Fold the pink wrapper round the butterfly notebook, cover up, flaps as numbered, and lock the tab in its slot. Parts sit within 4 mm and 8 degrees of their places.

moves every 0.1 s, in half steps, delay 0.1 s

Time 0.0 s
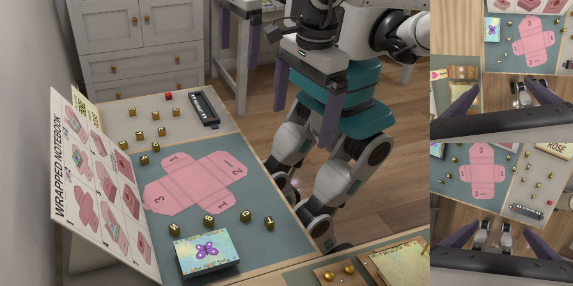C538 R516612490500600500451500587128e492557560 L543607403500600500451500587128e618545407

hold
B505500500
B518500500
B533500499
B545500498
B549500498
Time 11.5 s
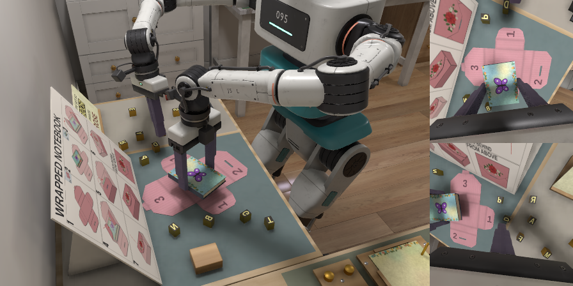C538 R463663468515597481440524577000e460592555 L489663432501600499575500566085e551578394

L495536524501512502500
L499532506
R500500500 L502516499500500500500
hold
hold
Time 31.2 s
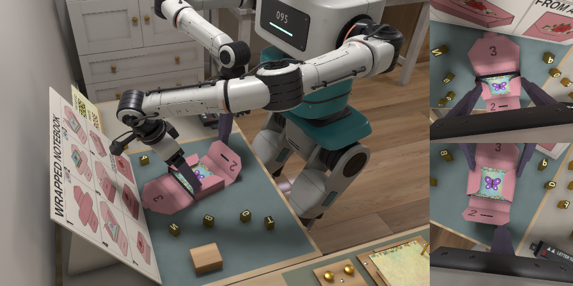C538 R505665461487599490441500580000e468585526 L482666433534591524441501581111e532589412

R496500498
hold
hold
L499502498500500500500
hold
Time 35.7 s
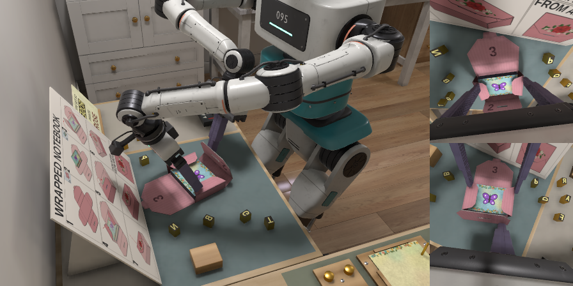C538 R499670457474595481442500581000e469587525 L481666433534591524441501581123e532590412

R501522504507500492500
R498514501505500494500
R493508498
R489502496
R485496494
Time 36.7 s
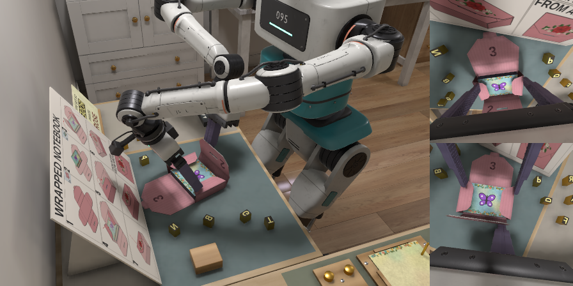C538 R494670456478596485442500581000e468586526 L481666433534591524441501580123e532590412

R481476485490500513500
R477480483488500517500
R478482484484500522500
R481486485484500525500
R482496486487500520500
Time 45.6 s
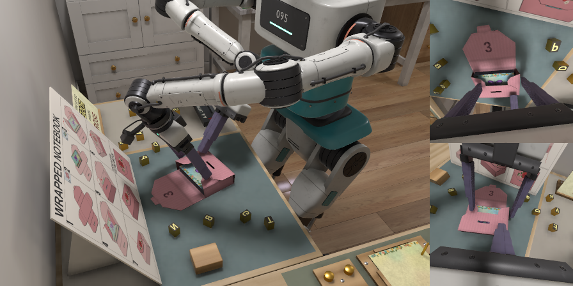C538 R492665454454583467442500581000e470583523 L488666440539590518441510580112e533588411

L502506493
L504504492
L504502492501500502500
L504502495
L504500495
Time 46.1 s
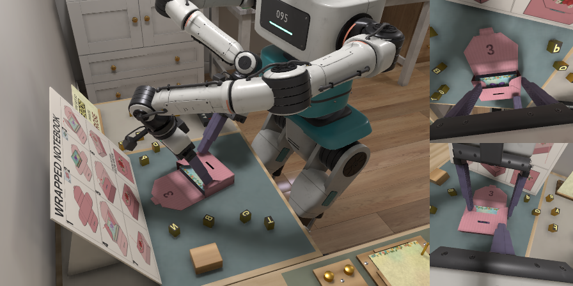C538 R492665454454583467442500581000e470583523 L488667438536591522440504580112e536588407

L502500496
hold
hold
hold
L500502500500502500497
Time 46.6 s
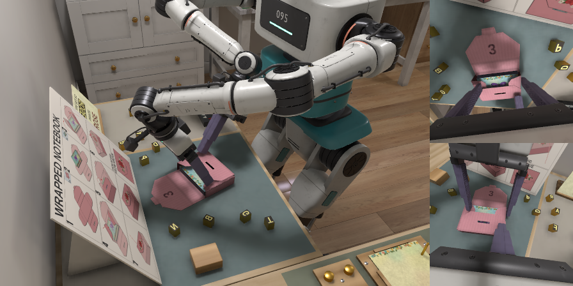C538 R492665454454583467442500581000e470583523 L489667438536591522440504580112e536588407

L498502501
hold
L497502502
hold
hold
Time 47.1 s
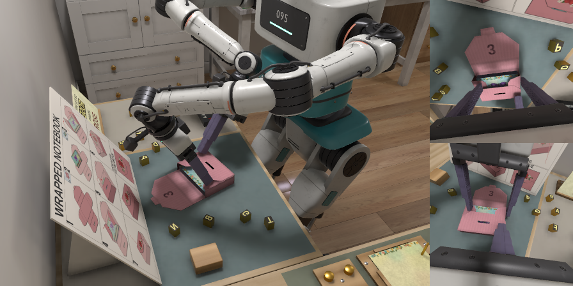C538 R492665454454583467442500581000e470583523 L488667438536591522441504581109e535589407

R498508501
R498512501
hold
hold
hold
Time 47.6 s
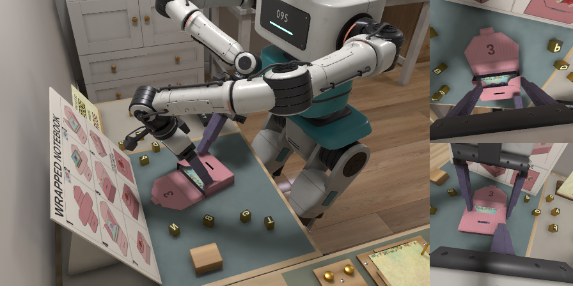C538 R492665453454582467442500581000e470583523 L488667438536591522441504581109e535588407

hold
L499502498
hold
hold
hold
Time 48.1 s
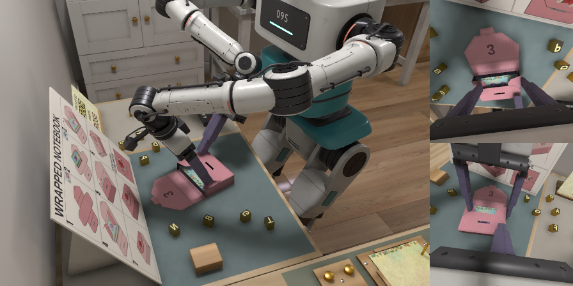C538 R492665453454582467442500581000e470583523 L488667438536591522441504581109e535589407

L499496498
L499488498
L495478496
L489468496
L483462491
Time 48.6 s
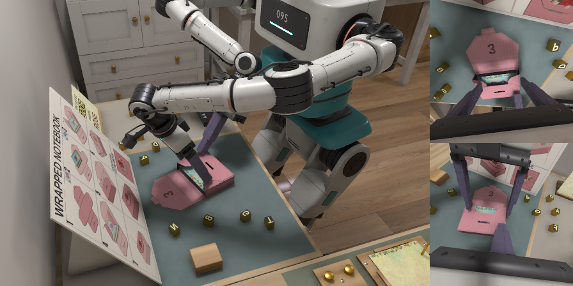C538 R492665453454582467442500581000e470583523 L488664437536591522441504581109e535587407

L481464485
L487478490
hold
hold
hold
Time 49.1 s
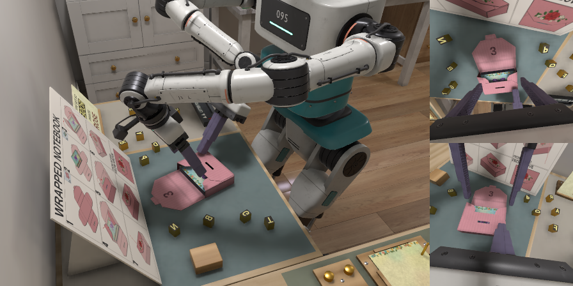C538 R492665453454582467442500581000e470583523 L485658436536591522441504581109e534585409

L487504490491478502460e502488499
L474508482482456506460
L466508478476444511460
L463510475473436511500
L461510472471434512460
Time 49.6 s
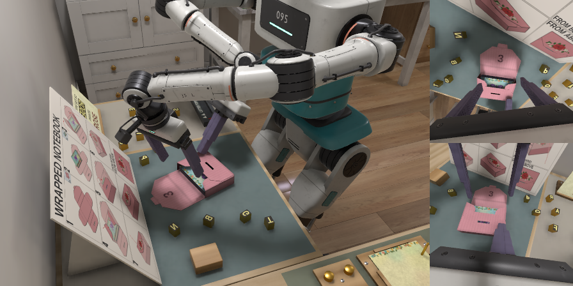C538 R492665453454582467442500581000e470583523 L478659431521596517413510549086e536581407

L461512472471434512460e503476500
L456512476476432511460e497478510
L453516481481430512460
L448518482485428514460
L449518483488428514460
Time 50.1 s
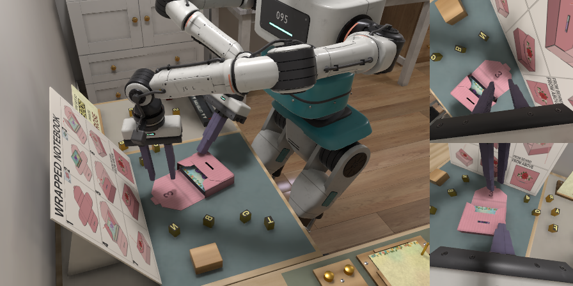C538 R492665453454582467442500581000e470583523 L464664424502600503403503476029e535578409

L454516483490432513500
L459518483489440511500e484500522
L473532491492460509500e486506518
L486544495495482506500
L496544498498494504500
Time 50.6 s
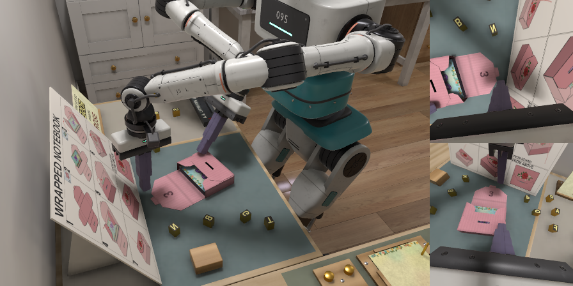C538 R492665453454582466442500581000e470583523 L457671421494600495419492441000e532581413

L500532500
L500518500498500501500
hold
hold
R498512501 L508506504
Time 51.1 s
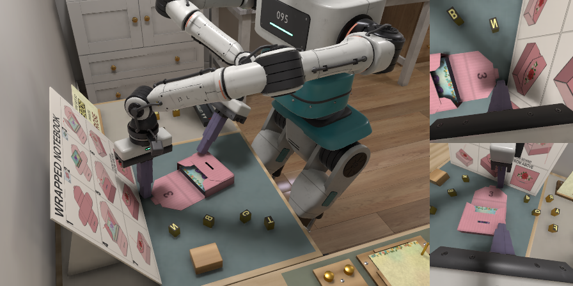C538 R492665453454582466442500581000e470583523 L457674422492600494420491441000e531582413

R497512500 L513506507
L513504507
L509500505
L505496504
L504490505
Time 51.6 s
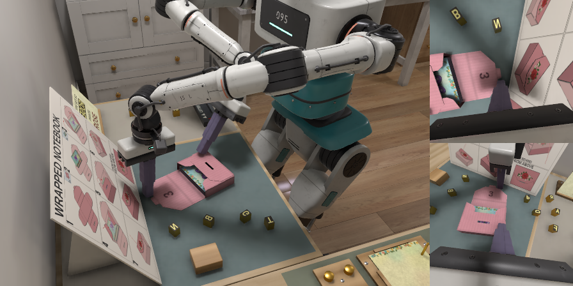C538 R492665453454582467442500581000e470583523 L458673422492599494420490441000e533581412

L508482507
L509476508
L513472510500500500500
L515472513498500501500e512468493
L519474515502500496500e509472498
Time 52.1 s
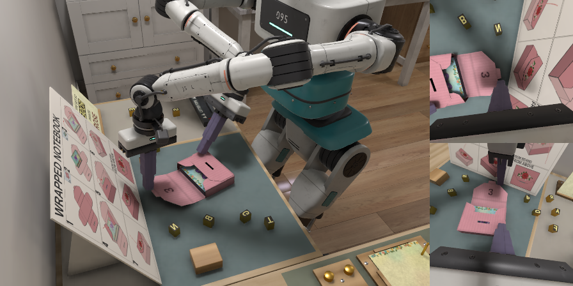C538 R492665453454582467442500581000e470583523 L460666423490599492420487441000e535575410

L517480515507500490500
L504492505510500487500
L490502493510502487500
L483506488510502487500
L484506489509500488500
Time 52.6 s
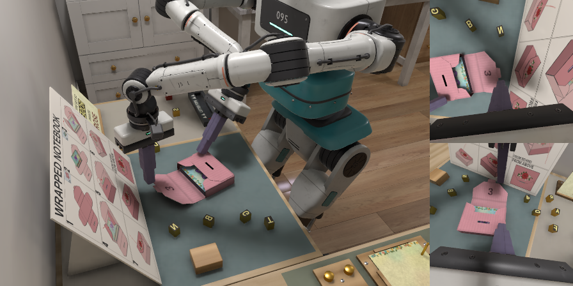C538 R492665453454582467442500581000e470583523 L459664423500600500419500441000e531579414

L491506495
hold
L499500498500500500500
hold
hold
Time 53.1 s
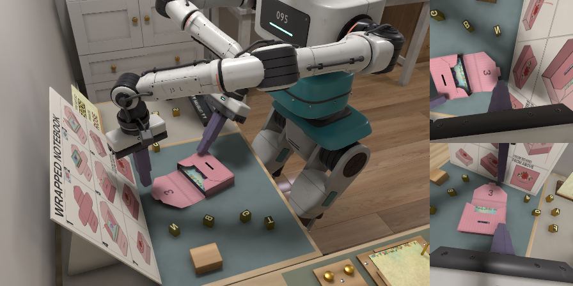C538 R492665453454582467442500581000e470583523 L458664422503600502419503441000e529581417

L510502497500500500534
L521502491
L525508481
L523516475
L519526478498500501500
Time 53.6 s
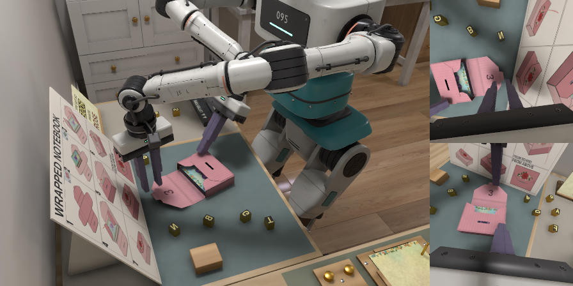C538 R492665453454582467442500581000e470583523 L463666419503600502419503441034e534580411

L514532489
L508530497500500503500
L503522498
L505514504498500501500e504490499
L509508505497500502500e505484496
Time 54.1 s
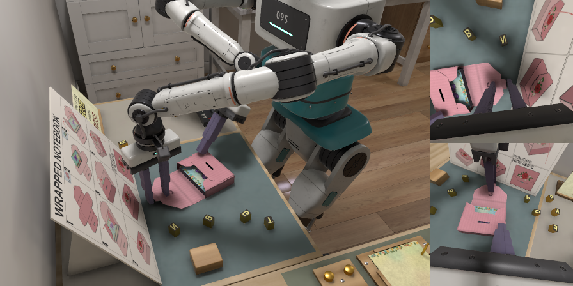C538 R492665453454582467442500581000e470583523 L466673418500600500419500441034e536581408

L506506505495500506500
L508512507493500508500
L510508510493500508500
L514502512495500506500
L515502513
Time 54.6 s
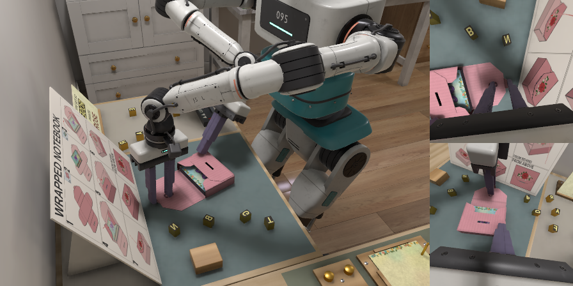C538 R492665453454582467442500581000e470583523 L468673419492599493420490441034e539575405

L513504510503500498500
L512506509509500488500
L510508507512502483500
L506508505509502488500
L501506502
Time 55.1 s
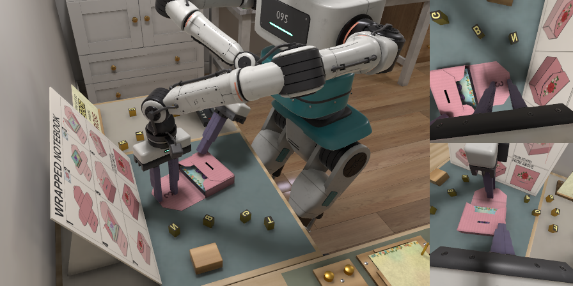C538 R492665453454582467442500581000e470583523 L470674421499600499419499441035e538578405

L496502498504500495500
L494496495505500494500
L486496488505500494500
L483500488505500494500
L487506493505500494500
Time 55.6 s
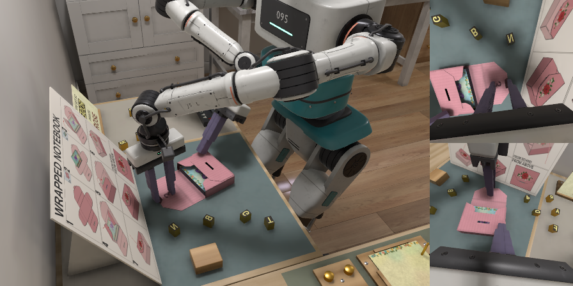C538 R492665453454582467442500581000e470583523 L468673419505600504419506441034e535582408

L492508496
L498506497500500497500
hold
hold
hold
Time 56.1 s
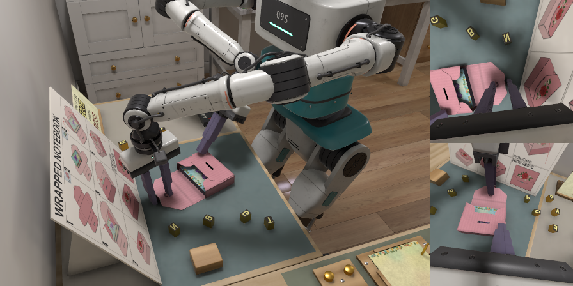C538 R492665453454582467442500581000e470583523 L467674419507600505420509441034e534584410

hold
hold
L504504502
L510502507
L510498507502500499500
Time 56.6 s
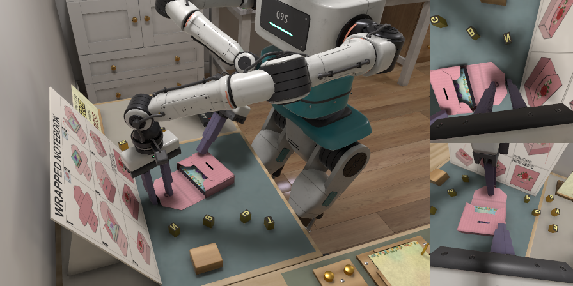C538 R492665453454582467442500581000e470583523 L468674420507600505420508441034e534583409

L505490504503500498500
L508472507
L514458512502500496500
L519460515504500495500e509470495
L523468517507500492500
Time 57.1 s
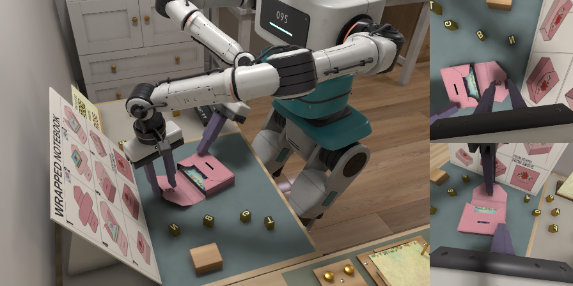C538 R492665453454582467442500581000e470583523 L471666421508599506420510441035e537578407

L527478522507500490500
L531488524509500488500
L527506522509502488500
L522524516505500491500
L521532514504500495500
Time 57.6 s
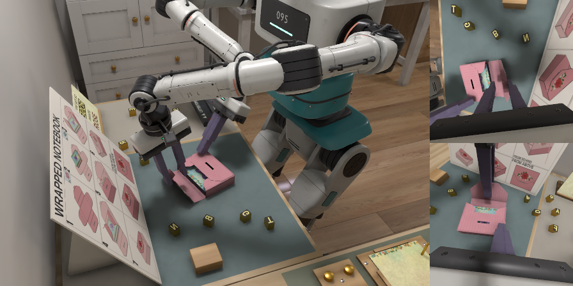C538 R492665453454582467442500581000e470583523 L478665427517598512421521442034e537578406

L520528513
L514506509502500499500
L512482509502500496500
L514466512502500499500e512468496
L519462515500500503500e520460490
